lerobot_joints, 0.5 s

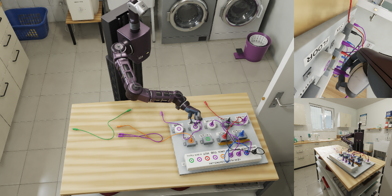R joints 82 28 -102 83 2 -54 22, 704 -118 77, 74 -58 -33, 62 78 2, 2, tips 14 28 90, 15 47 92, 6 38 52, -9 36 47, -19 36 42. Torso joints 635. Base. Camera 1141 -875 1427, -46 40 -79, 68 73 -3
{"j1.pos": 82.3, "j2.pos": 28.5, "j3.pos": -101.6, "j4.pos": 83.0, "j5.pos": 1.6, "j6.pos": -53.6, "j7.pos": 22.2, "grip.pos": 2, "thumb_x.pos": 13.5, "thumb_y.pos": 28.2, "thumb_z.pos": 90.1, "index_x.pos": 15.4, "index_y.pos": 47.2, "index_z.pos": 91.6, "middle_x.pos": 5.7, "middle_y.pos": 37.9, "middle_z.pos": 52.3, "ring_x.pos": -8.8, "ring_y.pos": 35.9, "ring_z.pos": 46.6, "little_x.pos": -18.7, "little_y.pos": 35.7, "little_z.pos": 42.4, "t1.pos": 634.9, "forward.pos": 0.0, "left.pos": 0.0, "turn_left.pos": 0.0}

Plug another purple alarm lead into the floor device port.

{"j1.pos": 81.6, "j2.pos": 28.1, "j3.pos": -101.6, "j4.pos": 82.0, "j5.pos": 1.4, "j6.pos": -53.0, "j7.pos": 22.3, "grip.pos": 0, "thumb_x.pos": 14.1, "thumb_y.pos": 35.5, "thumb_z.pos": 86.4, "index_x.pos": 16.5, "index_y.pos": 39.9, "index_z.pos": 87.5, "middle_x.pos": 5.7, "middle_y.pos": 38.0, "middle_z.pos": 52.2, "ring_x.pos": -8.5, "ring_y.pos": 35.7, "ring_z.pos": 46.8, "little_x.pos": -18.3, "little_y.pos": 35.7, "little_z.pos": 42.5, "t1.pos": 634.9, "forward.pos": 0.0, "left.pos": -0.2, "turn_left.pos": 0.0}
